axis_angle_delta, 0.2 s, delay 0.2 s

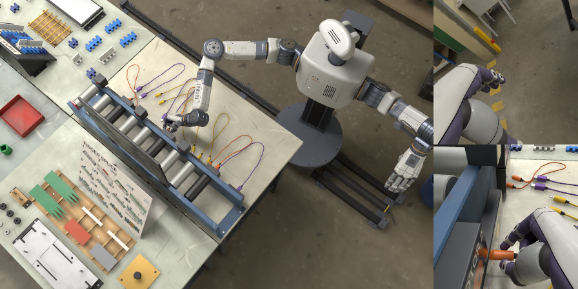R 630 -550 59, 55 -21 -81, -36 -93 0, 1, tips 7 39 122, 15 64 127, 6 45 63, -10 43 56, -22 42 51. L 451 399 417, 0 0 -100, -100 0 0, 96, tips 15 12 123, 21 -106 124, 4 -106 125, -13 -107 122, -28 -104 102. Base. Camera 1171 132 1880, -31 -22 -93, -52 85 -3

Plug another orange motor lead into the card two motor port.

right position: -2.1 -0.3 2.4; rotation: 0.00 -0.02 1.00 4.1; gripper: 1.5; thumb: 0.6 -1.3 0.1; index: 0.0 0.4 -0.1; middle: 0.0 -0.1 0.7; ring: 0.0 -0.2 0.6; little: 0.0 -0.2 0.4
left position: 0.0 0.0 0.0
base: 0.0 0.0 0.0
